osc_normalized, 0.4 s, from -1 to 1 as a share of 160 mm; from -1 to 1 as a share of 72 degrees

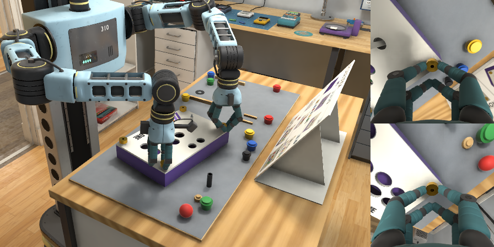R 549 -164 84, -5 -7 -100, 75 -66 0, 16, tips 18 -16 129, 19 16 130, -19 5 126, -19 -5 126. L 583 105 85, 6 -5 -100, 67 74 0, 16, tips 19 16 129, 19 -16 130, -19 -5 126, -19 5 126. Base. Camera 1082 -743 679, -52 68 -52, 78 63 3

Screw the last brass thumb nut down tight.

[-0.023, 0.091, 0.000, -0.001, -0.005, -0.697, 0.97, 0.000, 0.000, 0.000, 0.000, 0.000, 0.000, 0.000, 0.000, 0.000, 0.000, 0.000, 0.000, -0.091, -0.022, 0.000, -0.001, 0.000, -0.690, 0.98, 0.000, 0.000, 0.000, 0.000, 0.000, 0.000, 0.000, 0.000, 0.000, 0.000, 0.000, 0.000, 0.000, 0.000, 0.000]
